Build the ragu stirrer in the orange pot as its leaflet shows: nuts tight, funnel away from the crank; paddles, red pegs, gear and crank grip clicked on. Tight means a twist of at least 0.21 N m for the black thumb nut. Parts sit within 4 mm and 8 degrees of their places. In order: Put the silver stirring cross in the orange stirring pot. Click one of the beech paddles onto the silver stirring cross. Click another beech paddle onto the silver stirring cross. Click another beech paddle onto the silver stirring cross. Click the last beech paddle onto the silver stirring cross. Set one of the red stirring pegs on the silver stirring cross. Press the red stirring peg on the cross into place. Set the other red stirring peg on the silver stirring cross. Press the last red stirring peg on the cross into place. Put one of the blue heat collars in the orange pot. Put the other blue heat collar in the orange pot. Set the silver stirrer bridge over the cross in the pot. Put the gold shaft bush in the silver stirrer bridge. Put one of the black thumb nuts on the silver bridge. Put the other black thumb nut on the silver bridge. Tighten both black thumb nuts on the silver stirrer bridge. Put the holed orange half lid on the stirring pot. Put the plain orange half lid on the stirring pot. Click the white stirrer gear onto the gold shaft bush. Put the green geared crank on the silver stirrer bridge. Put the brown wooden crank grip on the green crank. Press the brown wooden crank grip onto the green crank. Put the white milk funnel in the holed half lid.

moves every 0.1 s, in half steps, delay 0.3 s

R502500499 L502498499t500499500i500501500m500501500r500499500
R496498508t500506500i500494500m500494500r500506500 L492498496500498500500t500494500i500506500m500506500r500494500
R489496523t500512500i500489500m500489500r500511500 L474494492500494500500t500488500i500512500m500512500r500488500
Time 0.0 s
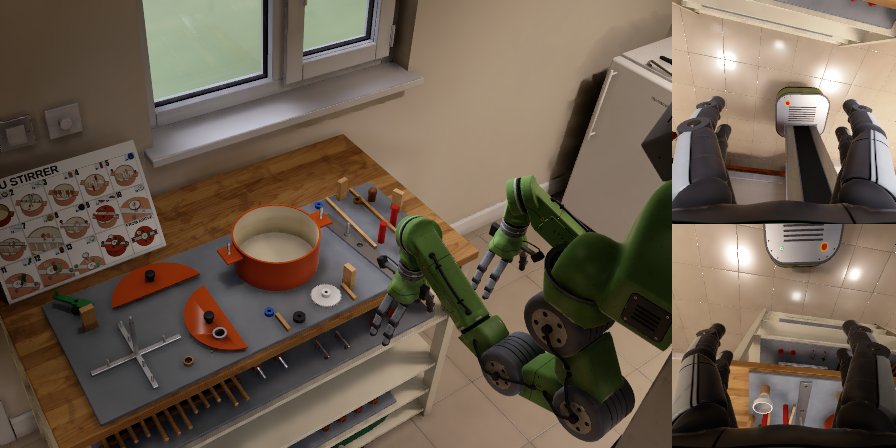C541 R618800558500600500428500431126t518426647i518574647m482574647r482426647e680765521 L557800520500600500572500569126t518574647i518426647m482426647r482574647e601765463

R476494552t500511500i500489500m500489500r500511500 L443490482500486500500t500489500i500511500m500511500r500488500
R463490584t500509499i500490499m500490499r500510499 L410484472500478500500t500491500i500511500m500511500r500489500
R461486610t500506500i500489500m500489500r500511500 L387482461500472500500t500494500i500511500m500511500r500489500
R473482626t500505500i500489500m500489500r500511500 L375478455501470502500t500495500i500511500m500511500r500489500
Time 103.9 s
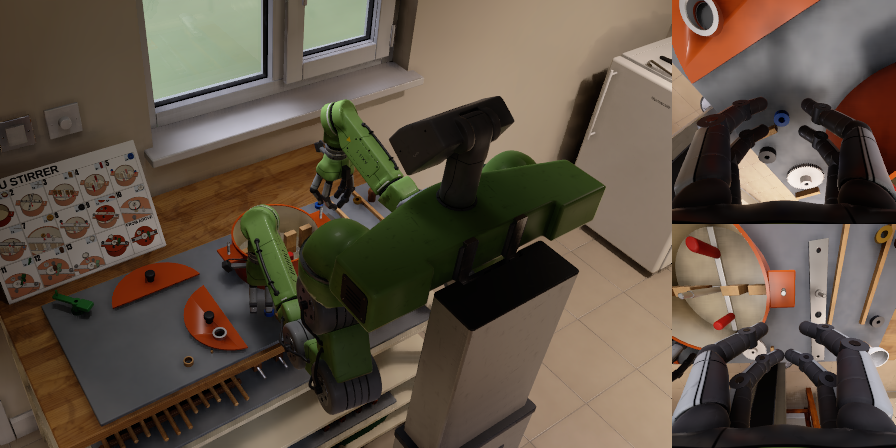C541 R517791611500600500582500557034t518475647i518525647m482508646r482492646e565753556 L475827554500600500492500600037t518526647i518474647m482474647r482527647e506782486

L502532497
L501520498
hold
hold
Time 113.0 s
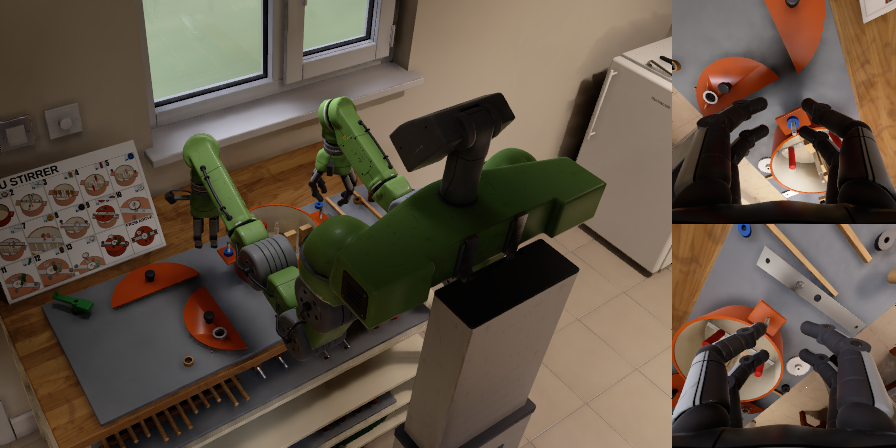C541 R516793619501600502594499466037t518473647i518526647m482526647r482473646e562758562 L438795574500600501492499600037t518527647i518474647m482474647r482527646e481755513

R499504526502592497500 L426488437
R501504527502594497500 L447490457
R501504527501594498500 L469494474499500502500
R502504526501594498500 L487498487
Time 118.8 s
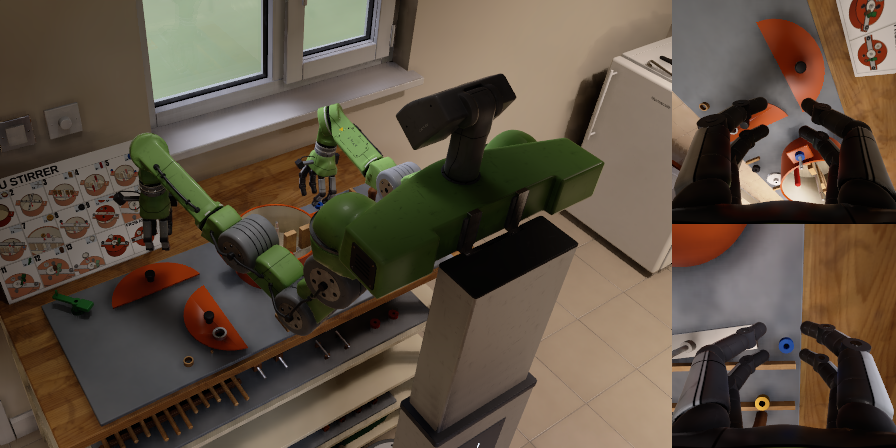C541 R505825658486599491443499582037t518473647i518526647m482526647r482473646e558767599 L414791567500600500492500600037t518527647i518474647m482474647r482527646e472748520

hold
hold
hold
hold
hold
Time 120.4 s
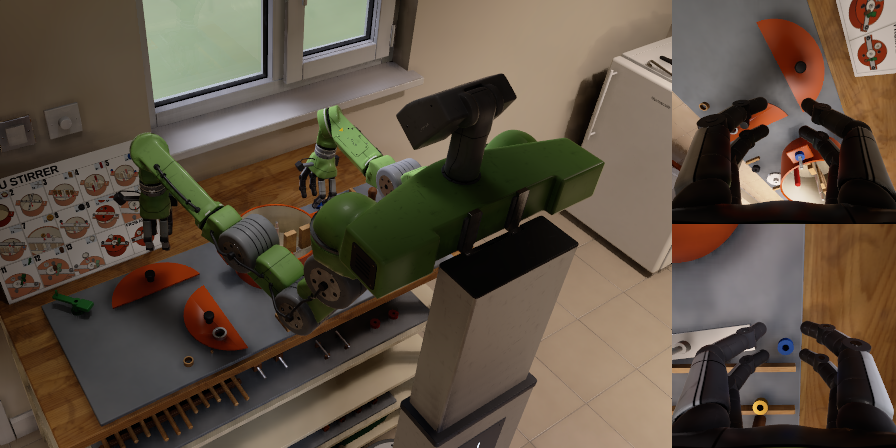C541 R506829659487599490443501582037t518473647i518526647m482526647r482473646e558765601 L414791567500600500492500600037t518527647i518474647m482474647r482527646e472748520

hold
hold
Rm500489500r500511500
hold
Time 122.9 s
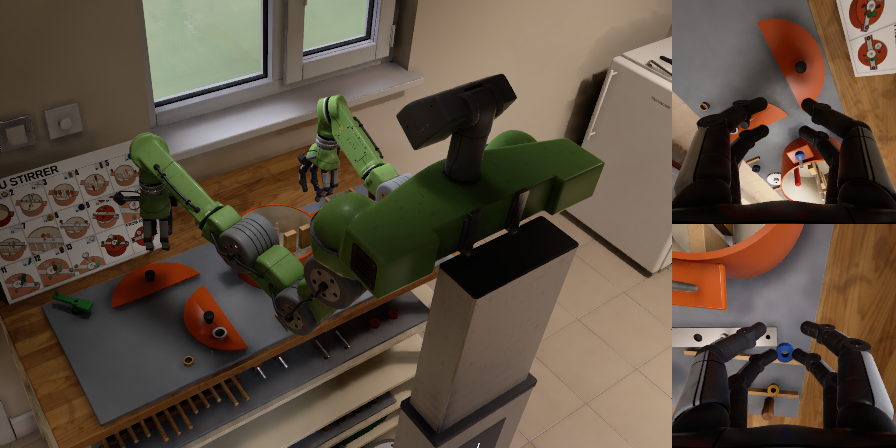C541 R506813648488599489433500574037t518473647i518526647m482517647r482484648e558772595 L414791567500600500492500600037t518527647i518474647m482474647r482527646e472748520

R506462463498488499500
R507454451500484500500
R506448446500482500500
R504452437500478500500
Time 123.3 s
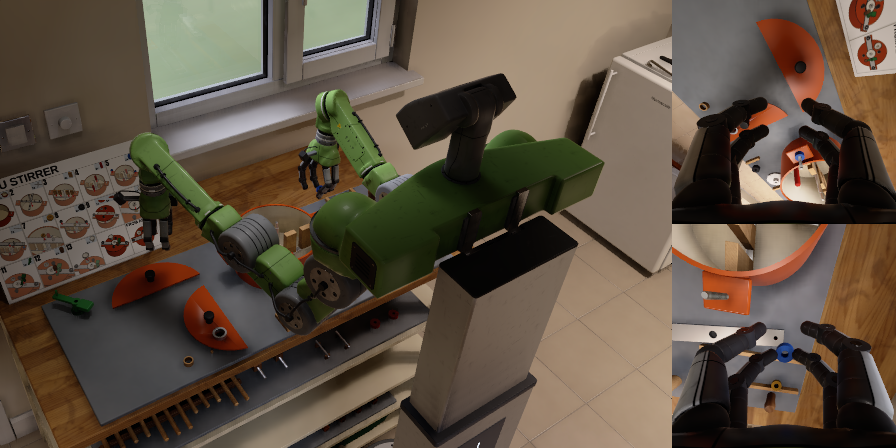C541 R507806643489599488428500569037t518473647i518526647m482517647r482484648e558772593 L414791567500600500492500600037t518527647i518474647m482474647r482527646e472748520

R506466417498468499500
R506482410498466499500
R504500430498476499500
R503510461497486501500
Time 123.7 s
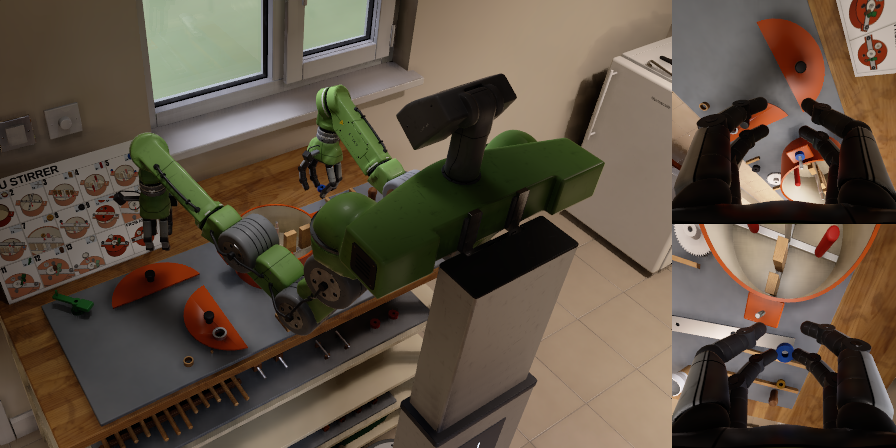C541 R508797630490599487418500557037t518473647i518526647m482517647r482484648e561762584 L414791567500600500492500600037t518527647i518474647m482474647r482527646e472748520

R501506484
hold
R502498501
hold
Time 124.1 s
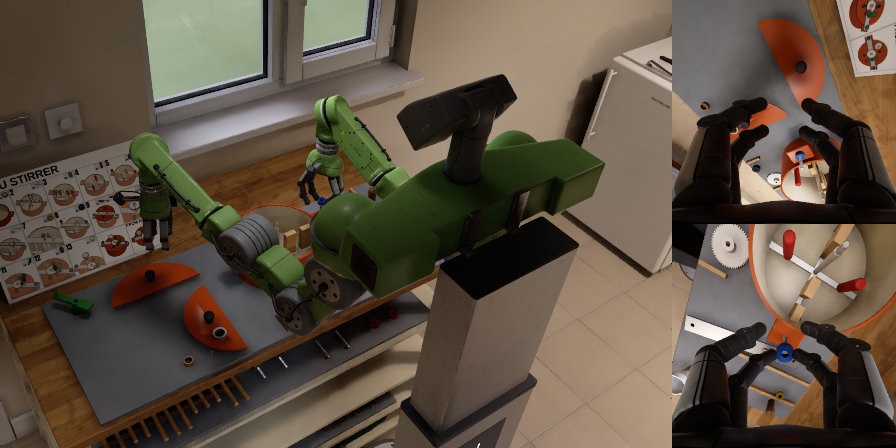C541 R508797617493599485410500543037t518473647i518526647m482517647r482484648e564759574 L414791567500600500492500600037t518527647i518474647m482474647r482527646e472748520

hold
hold
hold
hold
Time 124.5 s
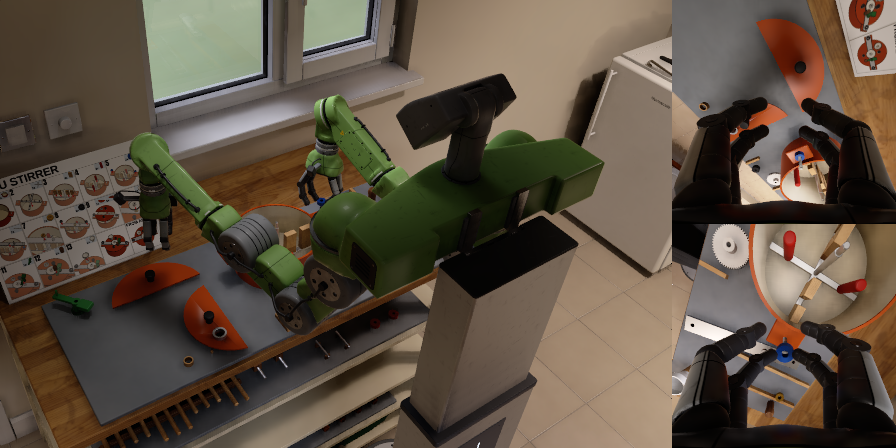C541 R508797617493599484410500543037t518473647i518526647m482517647r482484648e564759574 L414791567500600500492500600037t518527647i518474647m482474647r482527646e472748520

hold
hold
R503500499
hold
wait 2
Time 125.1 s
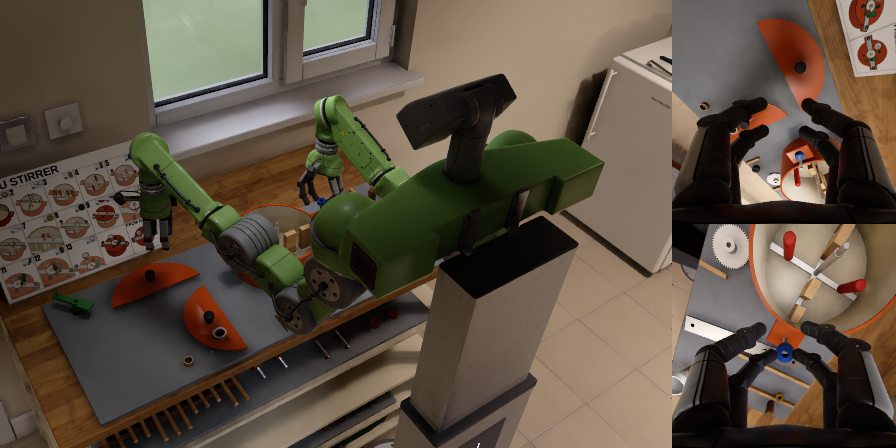C541 R508797617493599484410500543037t518473647i518526647m482517647r482484648e564759574 L414791567500600500492500600037t518527647i518474647m482474647r482527646e472748520

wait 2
R503506499
R503514499
R503518499
R504518501
R504526501
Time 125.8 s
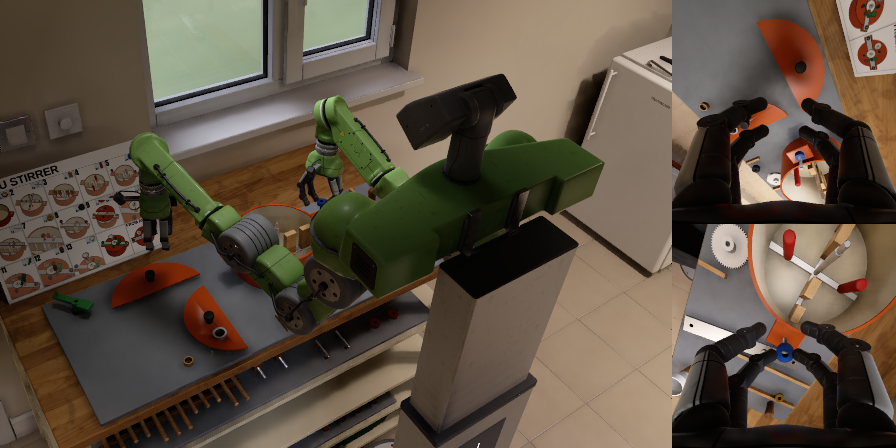C541 R508798617493599484410500543037t518473647i518526647m482517647r482484648e564760574 L414791567500600500492500600037t518527647i518474647m482474647r482527646e472748520

R504532498
R502534497
R501530498
R503520499
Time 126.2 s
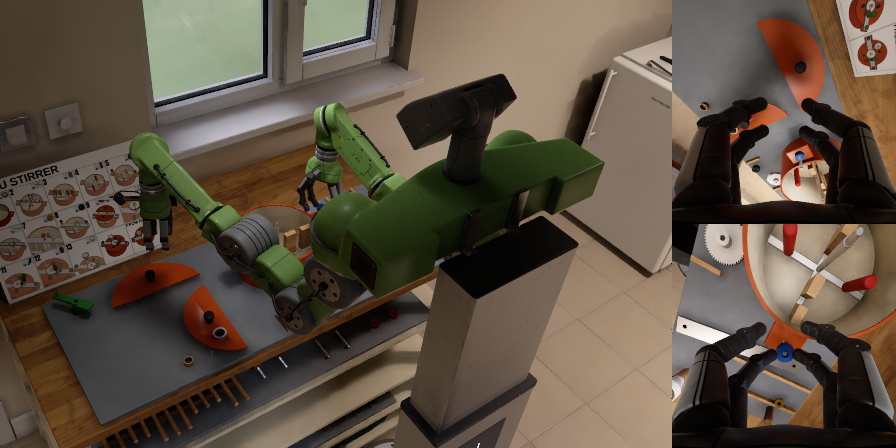C541 R508804618493598484410500543037t518473647i518526647m482517647r482484648e564764574 L414791567500600500492500600037t518527647i518474647m482474647r482527646e472748520

R503512499
R504506498
hold
hold
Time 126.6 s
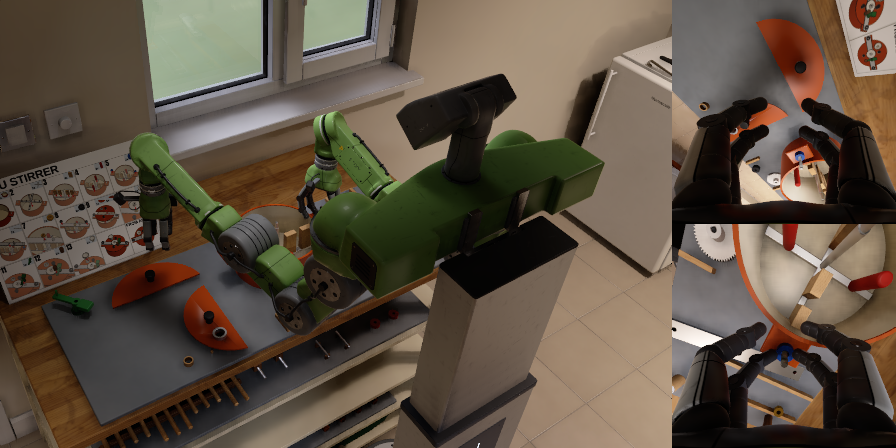C541 R508809618493599484410500543037t518473647i518526647m482517647r482484648e565769574 L414791567500600500492500600037t518527647i518474647m482474647r482527646e472748520

hold
Rm500512500r500488500
Rm500511499r500489499
hold
Rm500506500r500493500
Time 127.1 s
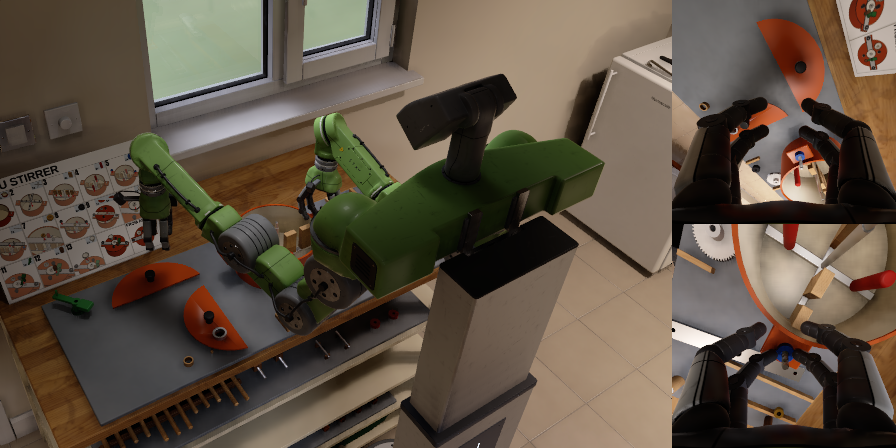C541 R508810617493599484410500543037t518473647i518526647m482517647r482484648e565770574 L414791567500600500492500600037t518527647i518474647m482474647r482527646e472748520

Rm500501500r500498500
Rm500499500r500501500
Rm500498500
Rr500501500
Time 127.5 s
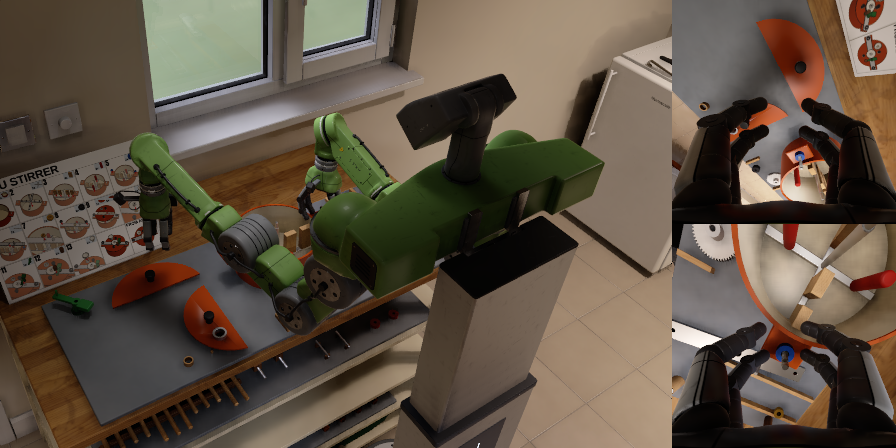C541 R508810617493599484410500543037t518473647i518526647m482528647r482473647e565770574 L414791567500600500492500600037t518527647i518474647m482474647r482527646e472748520

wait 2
R503480499t500505500i500495500m500495500r500506500
R503460499
R509440501503502499500t500505500i500495500m500495500r500506500
R517432504504508498500t500505500i500495500m500495500r500505500
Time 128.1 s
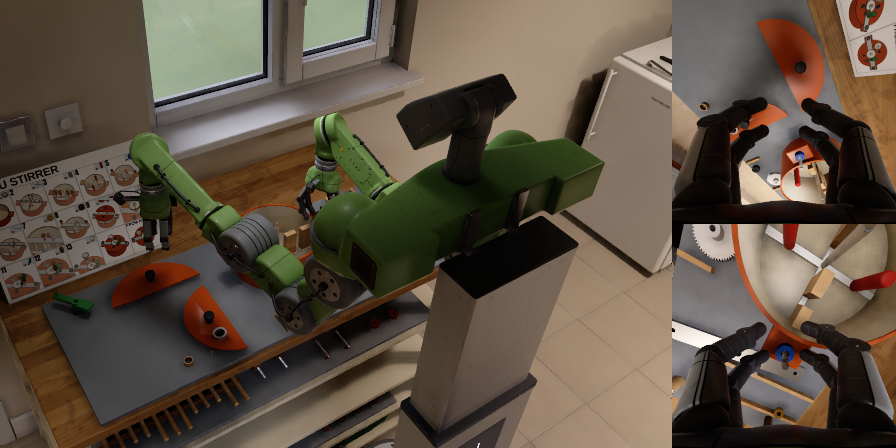C541 R508810617493598484410500543037t518473647i518526647m482526647r482474647e565770574 L414791567500600500492500600037t518527647i518474647m482474647r482527646e472748520

R540450516509524494500t500503499i500494498m500495498r500506498
R562480526514540490500t500513495i500480492m500480492r500520492
R569510530512544489500t500503499i500496499m500496499r500505499
R565538530512540489500t500509497i500488496m500488496r500513495
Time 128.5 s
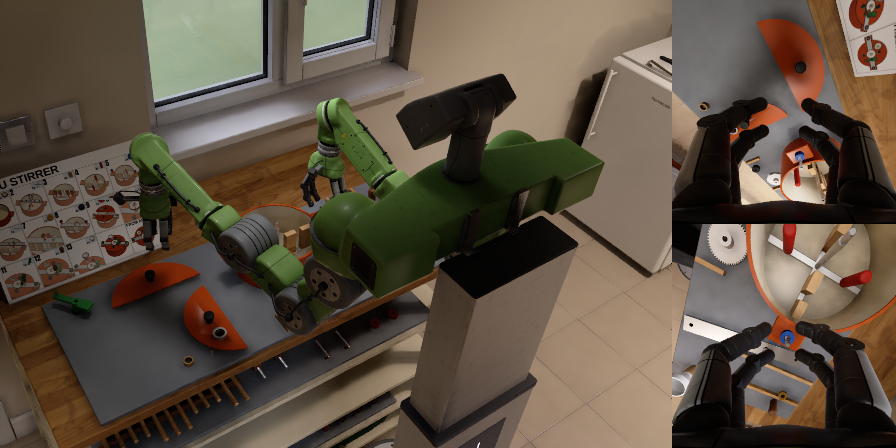C541 R511797619493599487412500548024t518480646i518520647m482520647r482481647e565762574 L414791567500600500492500600037t518527647i518474647m482474647r482527646e472748520

R547572520508528491500t500495503i500509504m500508504r500490504
R528592512506518495500
R514580505
R506552499501502498500
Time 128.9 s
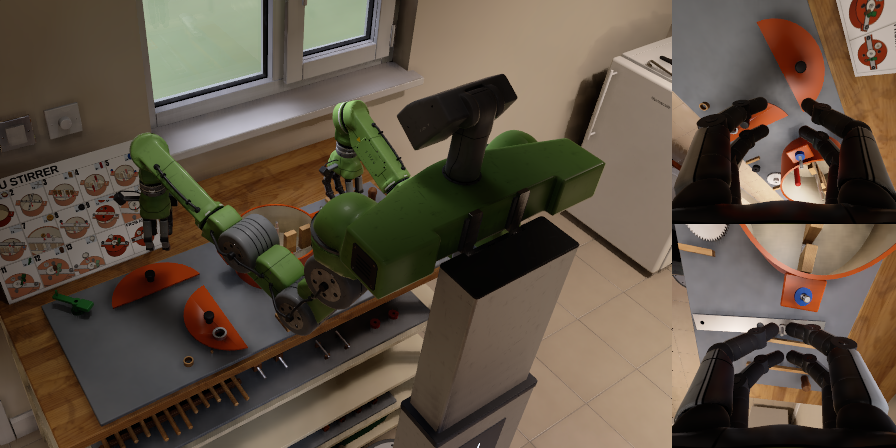C541 R524802625498600498430500572003t518489644i518508643m482508643r482494643e571765571 L414791567500600500492500600037t518527647i518474647m482474647r482527646e472748520

R502524497
hold
hold
hold
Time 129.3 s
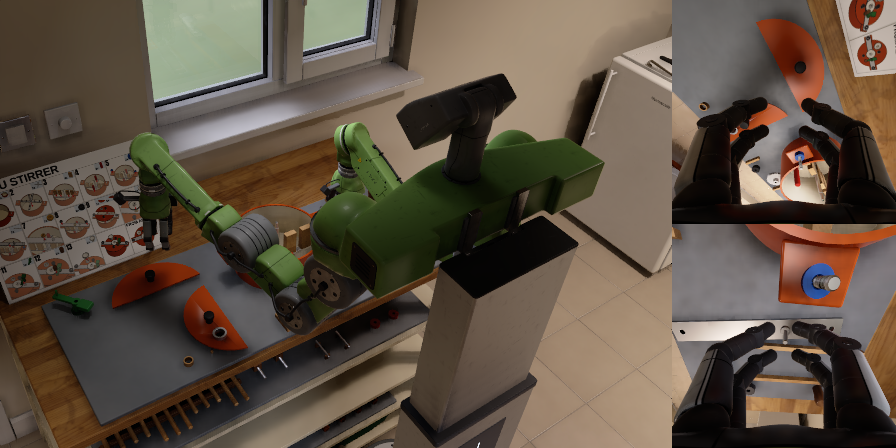C541 R527817626500600500434501575018t518483647i518517646m482517646r482483646e573779570 L414791567500600500492500600037t518527647i518474647m482474647r482527646e472748520

hold
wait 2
R502508501
R502520501
R502532501e500514500
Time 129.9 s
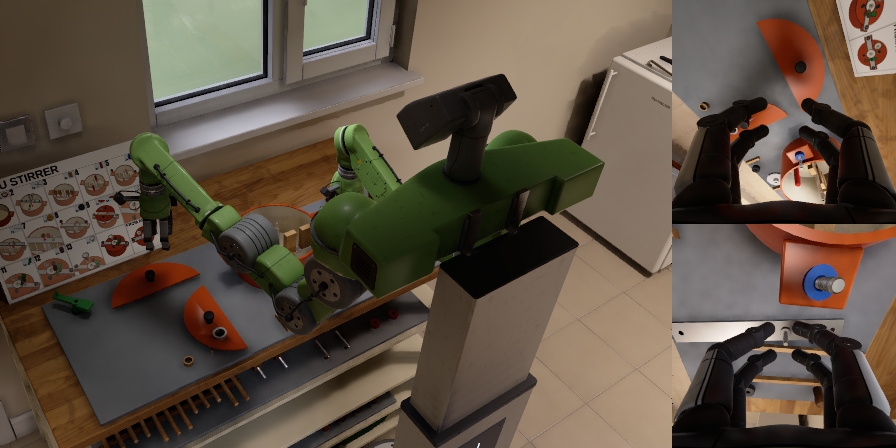C541 R527817626500600500434500575018t518483647i518517646m482517646r482483647e573779570 L414791567500600500492500600037t518527647i518474647m482474647r482527646e472748520

R503538499e503514495
R502534497m500501500
R501524498
R503510499
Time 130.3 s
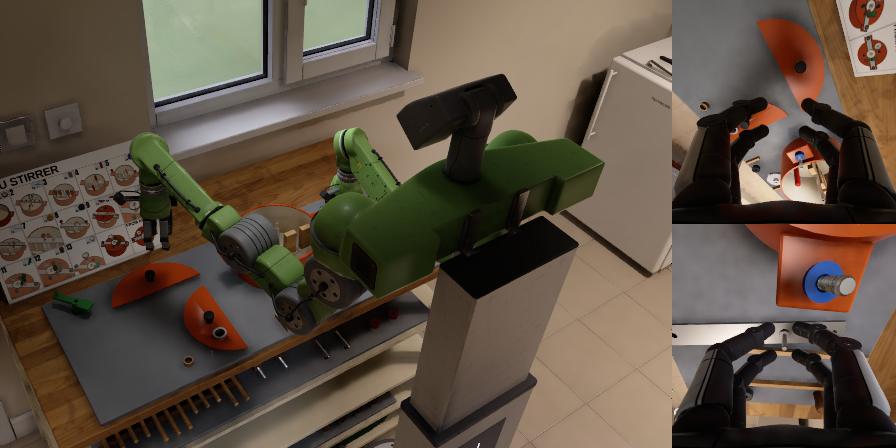C541 R526821627500600500434500575018t518483647i518517646m482517646r482483647e573781570 L414791567500600500492500600037t518527647i518474647m482474647r482527646e472748520

hold
hold
hold
R501500498m500486497r500514496
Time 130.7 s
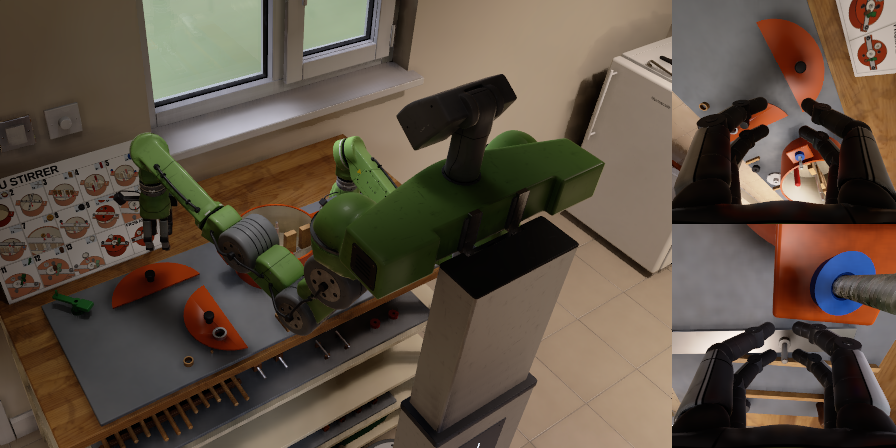C541 R526827627500600500434500575019t518483647i518517646m482517646r482483647e574784569 L414791567500600500492500600037t518527647i518474647m482474647r482527646e472748520

hold
Rm500487497r500512497
Rm500486495r500510497
R503498499m500485495r500514496
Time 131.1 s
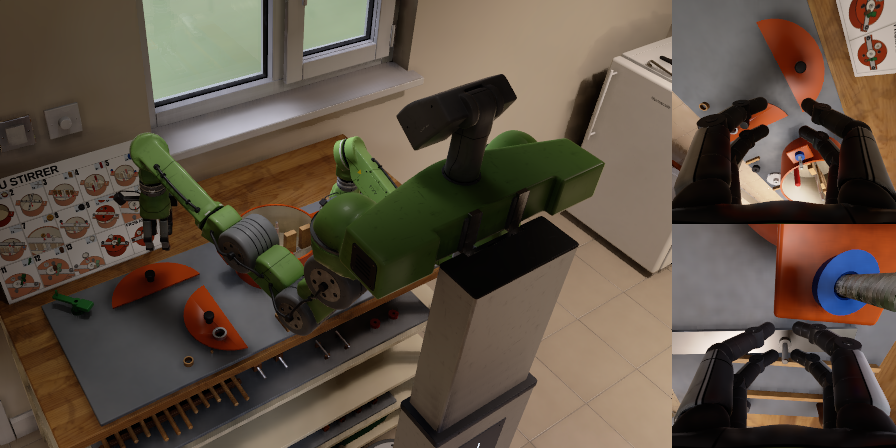C541 R526827627500600500434500575019t518483647i518517646m482512645r482489645e574784569 L414791567500600500492500600037t518527647i518474647m482474647r482527646e472748520

Rr500515494
Rr500517492
Rr500518491
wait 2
R511498488
R523496474
R532496464
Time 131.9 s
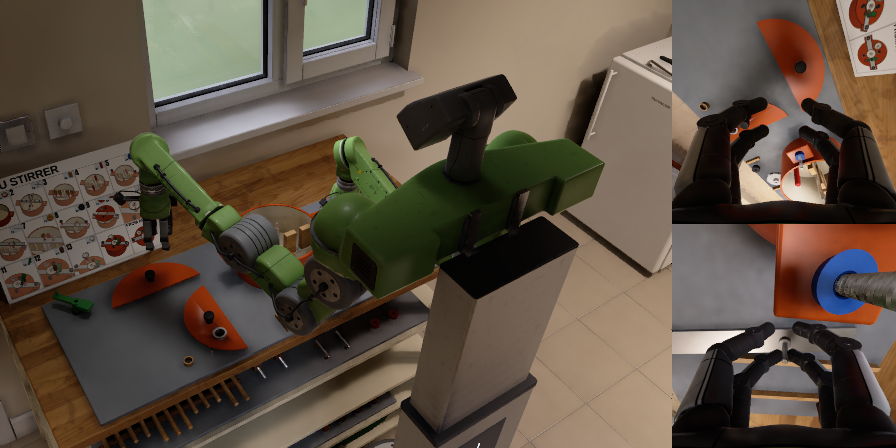C541 R527827627500600500434500575018t518483647i518517646m482510647r482492646e574784569 L414791567500600500492500600037t518527647i518474647m482474647r482527646e472748520

R538496458
R539498457
R537498457
R532500464
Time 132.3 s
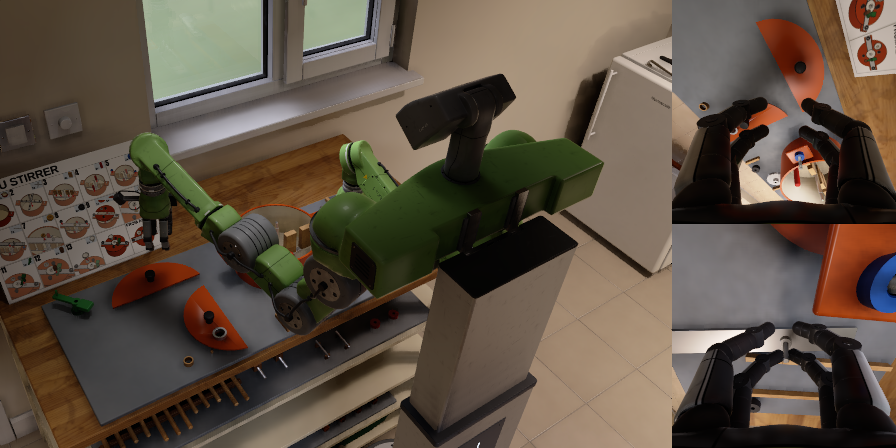C541 R531827621500600500434500575019t518483647i518517646m482511647r482493645e578786565 L413791567500600500492500600037t518527647i518474647m482474647r482527646e472748520

R524502473
R515500486
R507500493
hold
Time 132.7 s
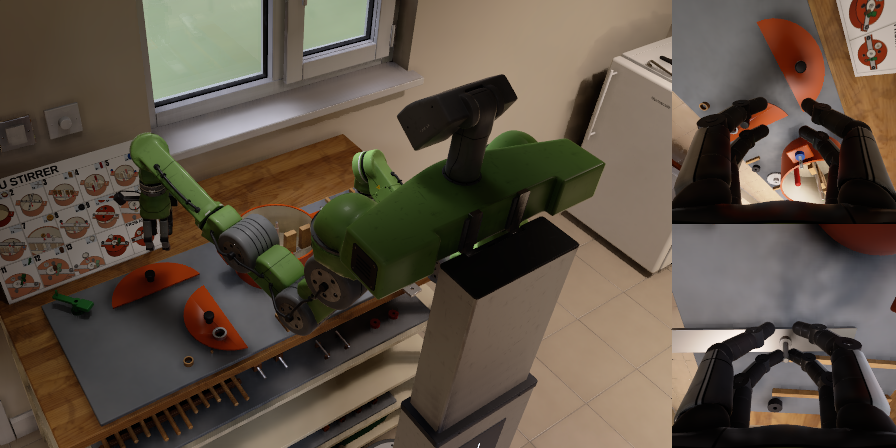C541 R539827613500600500434499575019t518483647i518517646m482511647r482493645e585788556 L414791567500600500492500600037t518527647i518474647m482474647r482527646e472748520

hold
Rm500505500r500490500
Rm500510500r500492499
Rm500509499r500492499
Rm500509499r500489500
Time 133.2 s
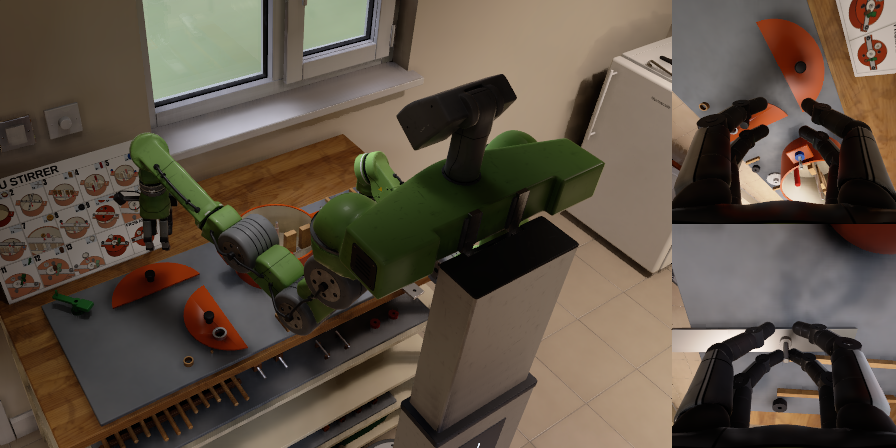C541 R540827612500600500434500575019t518483647i518517646m482511647r482493645e586788555 L414791567500600500492500600037t518527647i518474647m482474647r482527646e472748520

Rm500502500r500494501
Rm500499500r500496502
Rr500500502
hold
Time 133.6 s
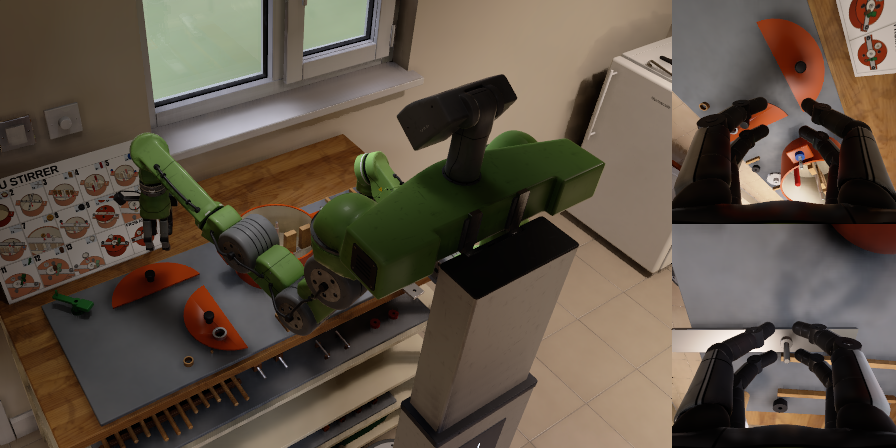C541 R540827612500600500434500575019t518483647i518517646m482521646r482482644e586788555 L414791567500600500492500600037t518527647i518474647m482474647r482527646e472748520

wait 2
Lt500507502i500493502m500493502r500506502
Lt500522504i500478504m500478504r500522504
Lt500537502i500463502m500462502r500537502
Lt500535498i500461498m500461498r500539498
Lt500525496i500473496m500473496r500527496
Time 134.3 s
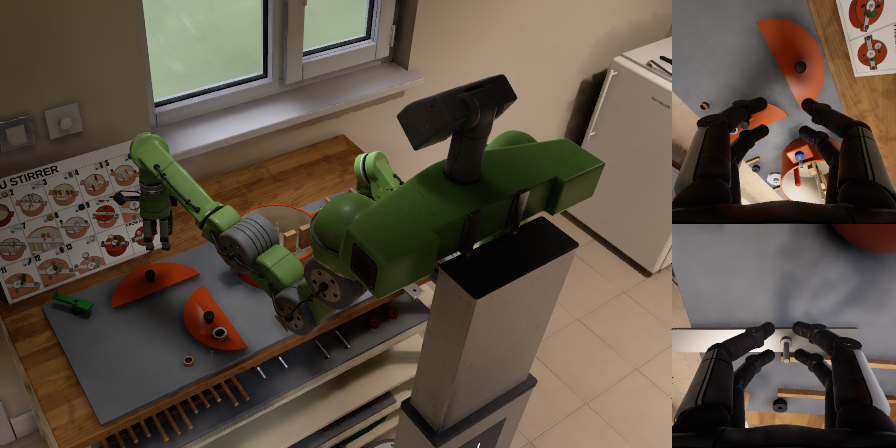C541 R540827612500600500434500575019t518483647i518517646m482520647r482480647e586788555 L414791567500600500492500600040t518528647i518472647m482473647r482528647e472748520

hold
hold
Lt500502499
hold
